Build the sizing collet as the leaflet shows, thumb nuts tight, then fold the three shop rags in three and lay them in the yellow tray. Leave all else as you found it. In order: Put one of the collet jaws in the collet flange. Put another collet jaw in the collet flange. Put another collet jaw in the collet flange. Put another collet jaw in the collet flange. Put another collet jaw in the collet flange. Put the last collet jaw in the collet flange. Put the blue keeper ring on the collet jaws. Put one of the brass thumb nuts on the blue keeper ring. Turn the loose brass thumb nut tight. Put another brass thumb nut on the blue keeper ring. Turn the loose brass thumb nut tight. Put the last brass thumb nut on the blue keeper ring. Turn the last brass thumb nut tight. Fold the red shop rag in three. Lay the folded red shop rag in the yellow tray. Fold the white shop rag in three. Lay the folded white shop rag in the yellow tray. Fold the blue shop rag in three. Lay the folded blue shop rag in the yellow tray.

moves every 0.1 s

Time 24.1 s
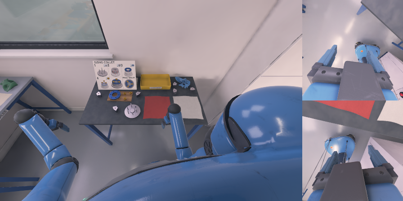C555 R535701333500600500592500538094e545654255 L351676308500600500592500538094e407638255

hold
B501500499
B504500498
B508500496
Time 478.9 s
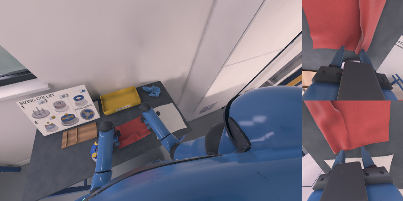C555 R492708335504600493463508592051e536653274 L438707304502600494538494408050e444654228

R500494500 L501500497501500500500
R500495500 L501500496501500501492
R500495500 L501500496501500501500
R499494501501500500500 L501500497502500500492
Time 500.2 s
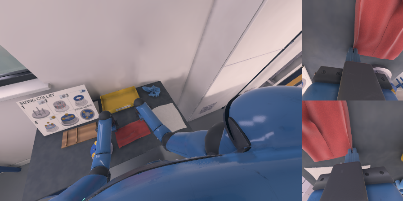C555 R479712351501600498455502589003e526649288 L429712326501600498539498408002e440650248

R501500497502503500500 L500499498502500502500
R502495495504504501500 L501493497505500502500
R502490495507505503500 L502488494508500503500
R503488493508503504500 L503487492509500504500
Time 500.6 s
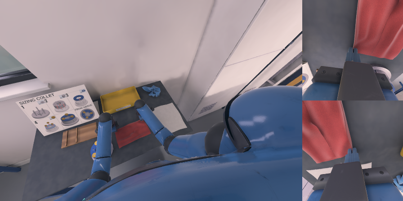C555 R480710349499600503460497592003e530651282 L429710324498600503539504408002e442652241

R504488492509501504500 L504488491508500504500
R504489491509500503500 L505489491508500503500
R505491490508499503500 L505491491508500503500
R505493490507499503500 L505493489507499503500
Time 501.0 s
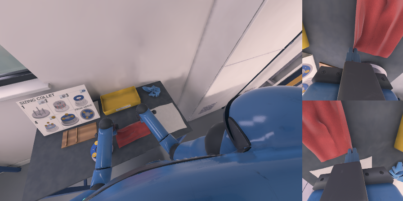C555 R482705345493598517462481590003e536653273 L431704320492598518538519410002e444654230

R505494488507499503500 L505495488507499503500
R506495487507499503500 L505496488507500503500
R506497487507500503500 L506497487507500503500
R506498487507500503500 L506498487507499503500
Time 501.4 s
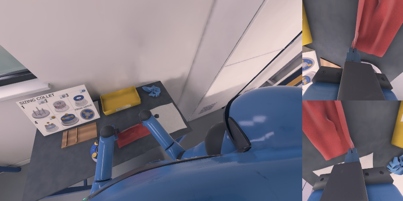C555 R485702340488595528462470588003e543654263 L434702314488595528538530413002e445654219

R506500487507499503500 L506499487507499503500
R506501488507499503500 L506501488507499503500
R506502488507499504500 L506502488508500504500
R506504488508500504500 L506503488508500504500
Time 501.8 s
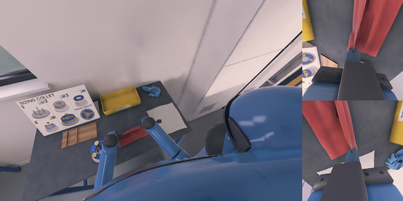C555 R487703334483591537463459583003e552654254 L436702309482591538537542417002e445653207

R505505489508500503500 L505505488508500503500
R505506489508499504500 L505507489508499503500
R505508490509499504500 L505508490508499504500
R504510492510499504500 L503510492509499504500
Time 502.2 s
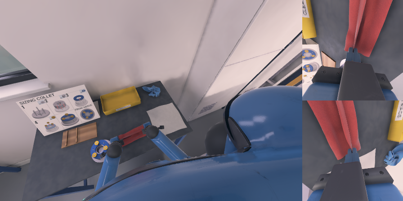C555 R490705329478584549465446577003e561651246 L439705304477584548535554423002e442651196

R503511495509499504500 L502511494509499504500
R502509497507500504500 L502509496507500503500
R500505498505500502500 L501506498505500502500
R500502499
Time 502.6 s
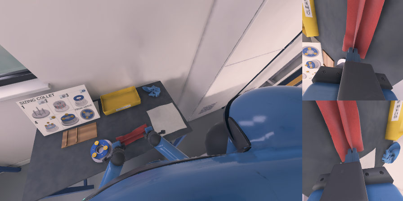C555 R490709327473577558467437570003e567650244 L439709302473577557533563430002e438649192

R500501500
hold
hold
R500500500500500500536 L500500499500500500535
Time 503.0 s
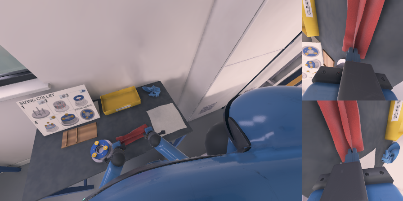C555 R490709327474577558467436570003e567650244 L439709302473577557533564430002e438649192

hold
L500500500
hold
hold
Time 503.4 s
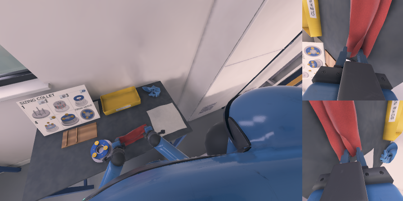C555 R489708328473576559468435569031e567650244 L439707303472576559533565431035e438649192

hold
hold
R504510495497500499500
hold
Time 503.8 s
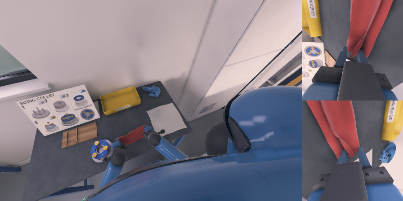C555 R489707329472575560468434568036e567650244 L439707303472576559532565432035e438649192

R504509496 L500507496
R504508497 L500506497
R503507499 L499505499
R502505501 L498503501498500500500
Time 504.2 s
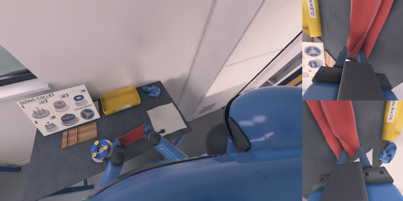C555 R489707329472576559468435569037e566650244 L439707304473576558533565431036e439649192

R501503503 L497501503
R500501504 L496499504
R500500504 L497499505
R499500504 L499499504
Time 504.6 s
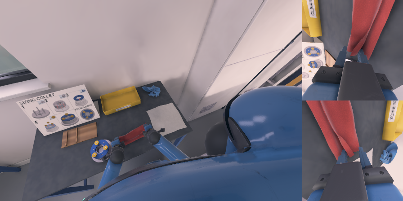C555 R489707330473577558467436570039e565650244 L438706305472577558533564430037e440650193

hold
L500499500
hold
hold
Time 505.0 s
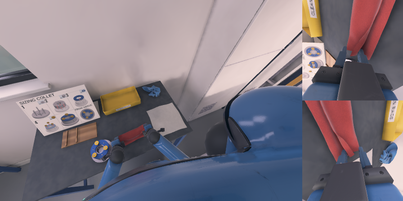C555 R489707330473577558467437570039e564650245 L438706305472577558533564430037e440650193

hold
hold
R500500499498500499500 L500500500498500499500
R501500498496500498500 L501500499495500498500
R502499498492500497500 L501500498492500496500
